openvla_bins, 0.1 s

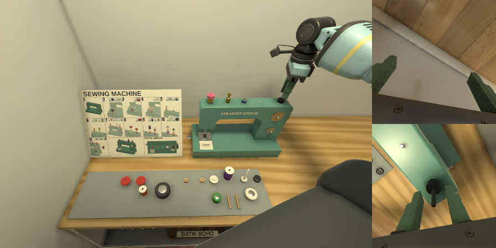R 376 -120 616, 0 73 69, 36 -64 68, 35. L -318 910 518, -12 74 67, 37 65 -66, 110. Base. Head -22 43. Camera 1390, 0 -73 -68

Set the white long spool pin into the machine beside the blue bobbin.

127 122 120 128 127 127 80 128 128 128 128 128 128 255 128 128 128 128 128
